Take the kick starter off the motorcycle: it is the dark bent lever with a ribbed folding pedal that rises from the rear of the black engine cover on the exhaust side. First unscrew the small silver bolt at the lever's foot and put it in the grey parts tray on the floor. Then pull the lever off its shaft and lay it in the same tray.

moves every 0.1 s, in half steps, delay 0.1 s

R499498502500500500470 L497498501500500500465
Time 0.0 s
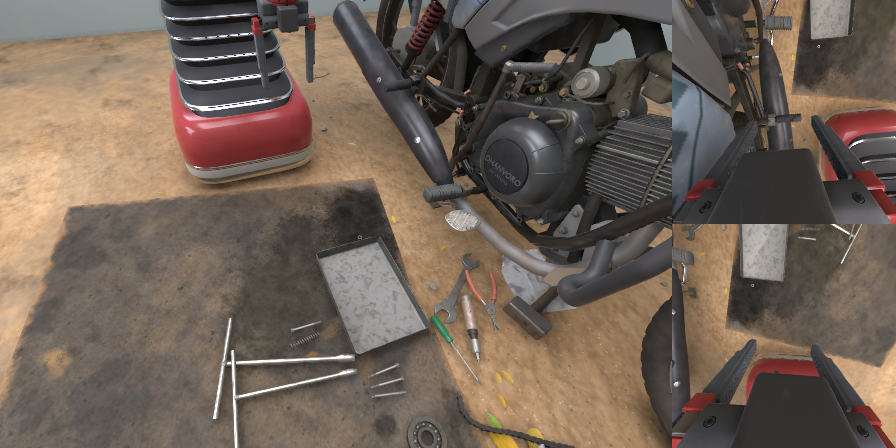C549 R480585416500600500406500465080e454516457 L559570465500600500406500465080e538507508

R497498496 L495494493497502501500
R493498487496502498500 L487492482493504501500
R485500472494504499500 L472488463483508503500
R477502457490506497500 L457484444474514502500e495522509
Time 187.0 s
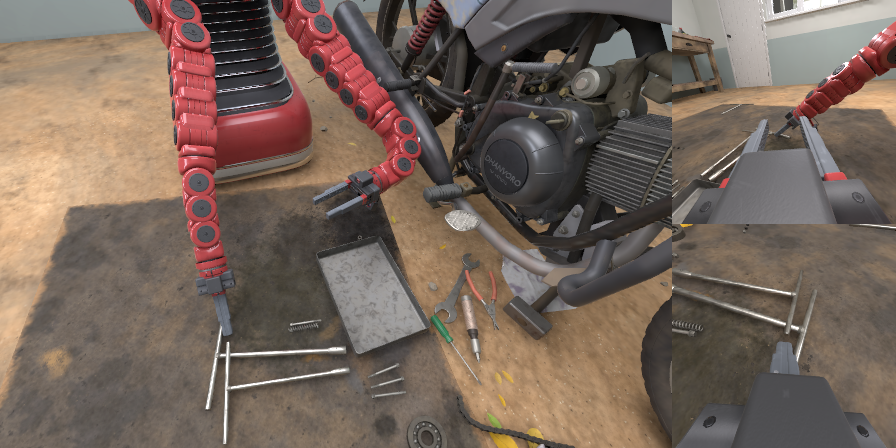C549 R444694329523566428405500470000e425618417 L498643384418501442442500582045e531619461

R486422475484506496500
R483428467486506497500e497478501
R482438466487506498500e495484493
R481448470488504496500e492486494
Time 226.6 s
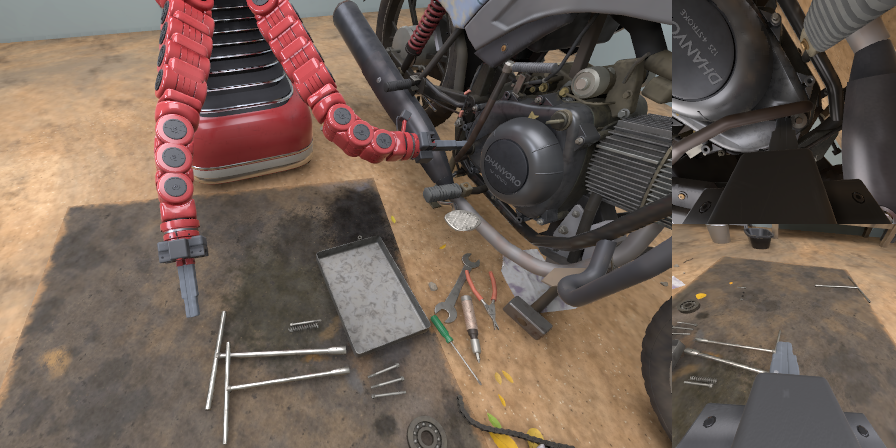C549 R439652320521553418403500476000e423591421 L593630432598508519484588544000e493600448

L492528529
L494538524
L495542513
L496536500
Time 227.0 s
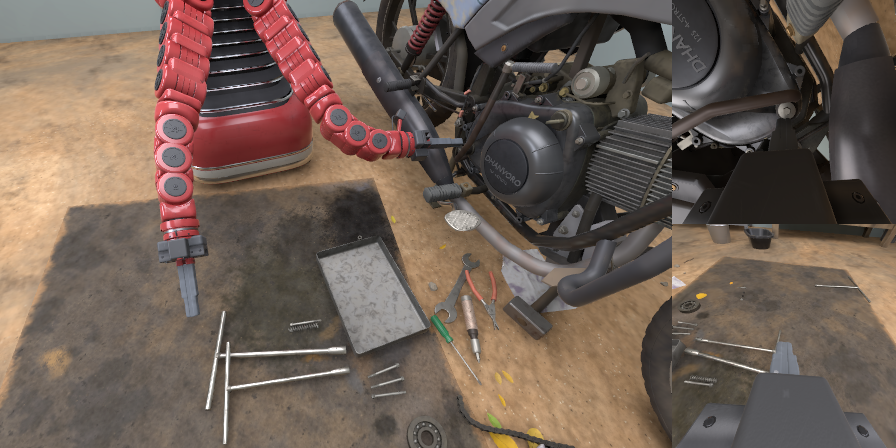C549 R439652321521553418403500475000e423592421 L591632437598506520485588544000e491602451

R500496500 L499528484
L501526480
R502498501 L499528488
R498498499 L493524501
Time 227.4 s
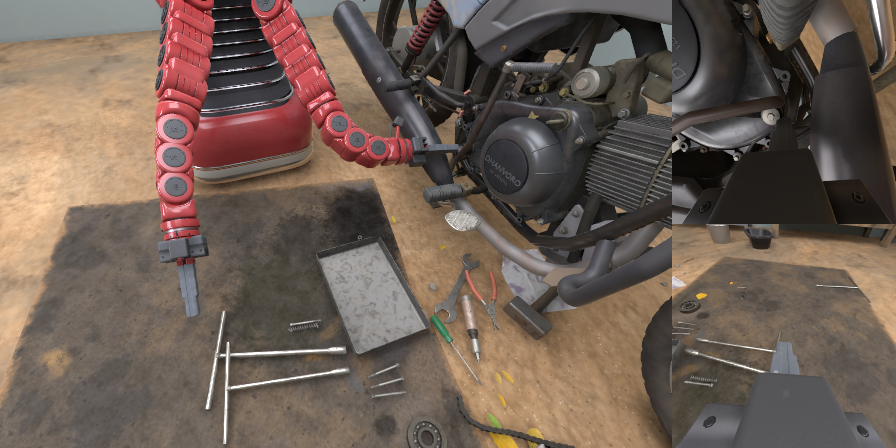C549 R439652321521553418403500475000e423591421 L591638438597507521484588544000e494608453

L490500515
R499498502 L493472523
L493452519
R503498504 L499438506
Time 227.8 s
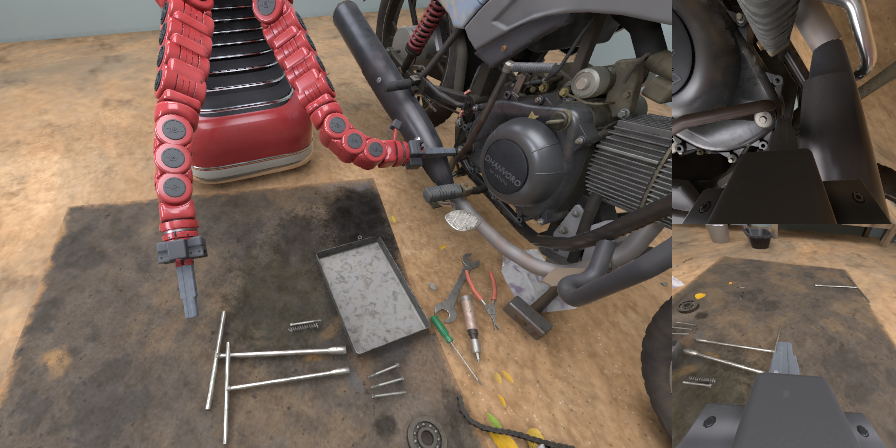C549 R438652320521553418403500475000e423592421 L590638439598508519484588544000e491606455

R500496500 L504432484
L513446457e513468471
R497498501 L518472442e535498475
L520496456
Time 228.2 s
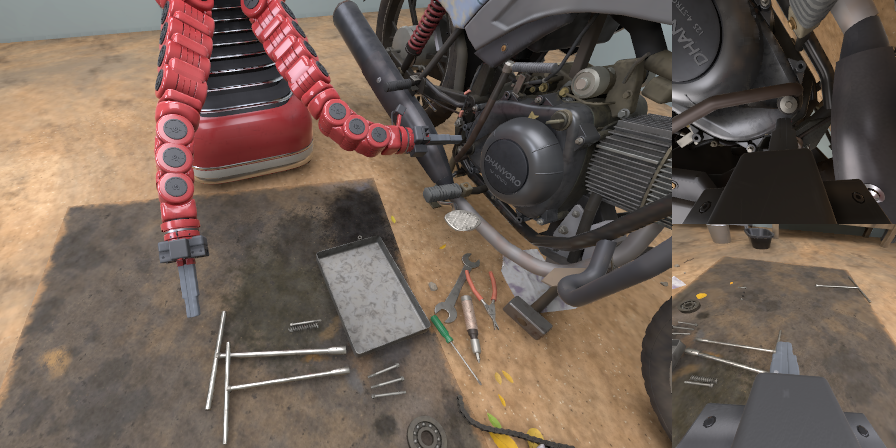C549 R439652320521553418403500475000e423591420 L590629436598508519484588544000e490599451

L511516479
L498520508
L493510523
R500496500 L492502525
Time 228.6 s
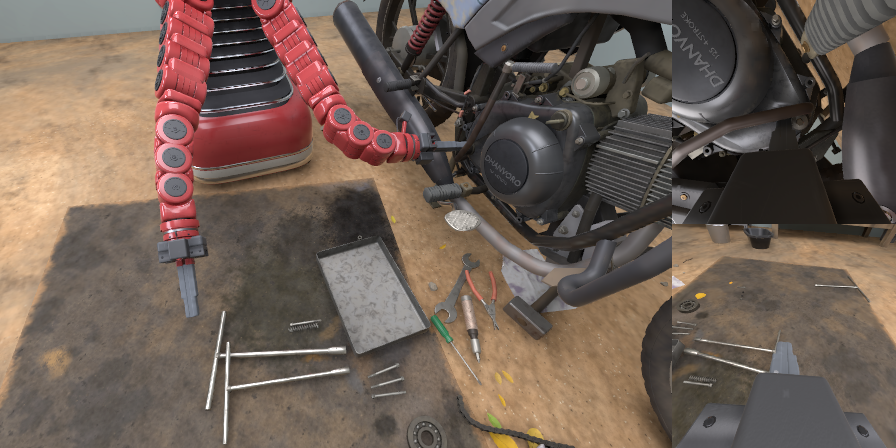C549 R439652321521553418403500476000e423592421 L593630431598508520484588544000e495603450

R500498500 L493510532
L493522535
L493534530
L496544525
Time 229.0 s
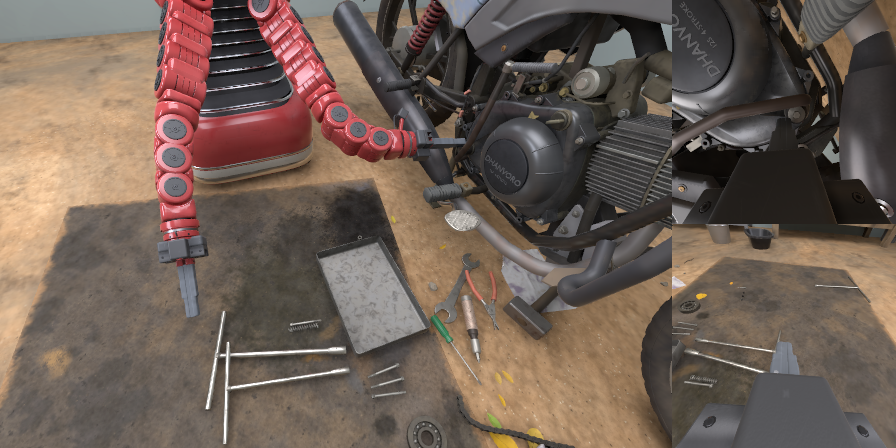C549 R439652321521553418403501475000e423592421 L591630435598506518486589544000e492604454

L503536515
L504534509
R499496502 L510528498
L509528496e514516494
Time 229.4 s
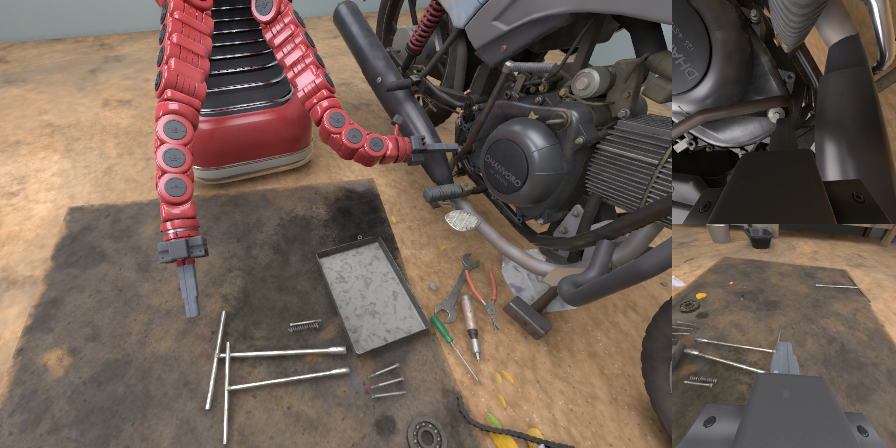C549 R439652320521553418403500475000e423592420 L590636437598506519485588544000e493608456

L507526504
R502498501 L503512520
L499484529
L492456525
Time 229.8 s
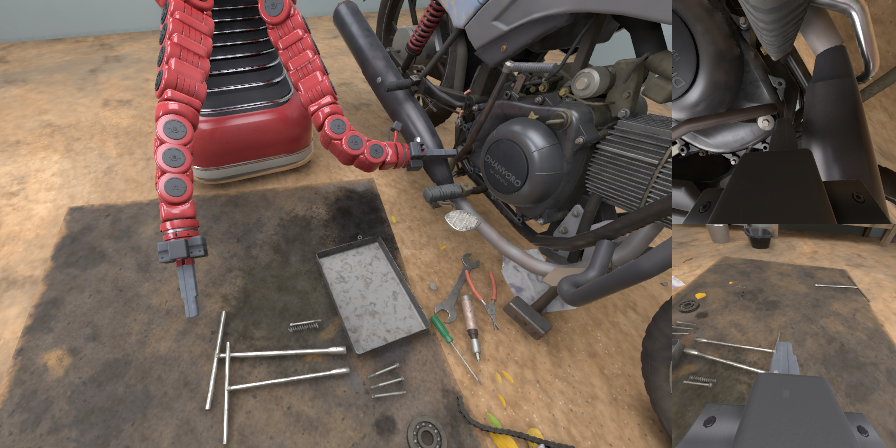C549 R439652321521553418403500476000e423592421 L590641437598507520484588544000e495612457

R499496502 L495440504
L504432484
L514442460
R500498500 L522464444e486462414
